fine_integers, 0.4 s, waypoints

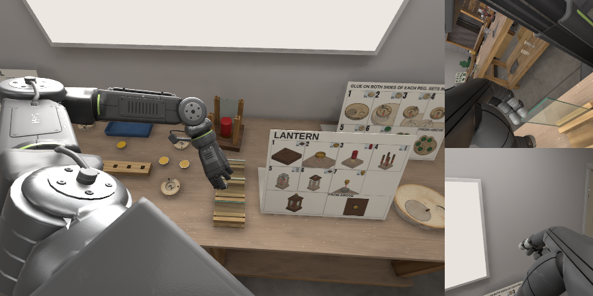R 509 -216 745, 37 69 -62, 92 -19 33, 81, tips 13 -10 103, 18 89 104, 3 89 105, -11 90 102, -24 88 86. L 340 236 205, 26 -25 -93, 62 78 -3, 22, tips 13 -22 104, 20 -57 105, 6 -57 105, -8 -34 55, -18 -33 50. Base. Head 39 51. Camera 113 48 706, 49 39 -78, 62 -78 0
50900,-21569,74520,-18858,-17926,-11956,8060,1256,-1029,10331,1775,8899,10427,331,8948,10526,-1054,8991,10218,-2363,8786,8575,34025,23585,20476,9156,26436,-2147,2244,1263,-2161,10417,2016,-5675,10527,556,-5656,10539,-792,-3399,5515,-1785,-3273,4971,0,0,0,6749,8864

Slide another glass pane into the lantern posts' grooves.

50913,-21544,74526,-18865,-17944,-11950,8060,1253,-1026,10332,1776,8898,10428,330,8947,10526,-1056,8989,10218,-2363,8785,8576,31133,20824,19102,12580,24609,-2607,2273,1275,-2154,10415,2015,-5680,10525,555,-5714,10540,-794,-3411,5517,-1779,-3258,4959,0,-17,1,6763,8860
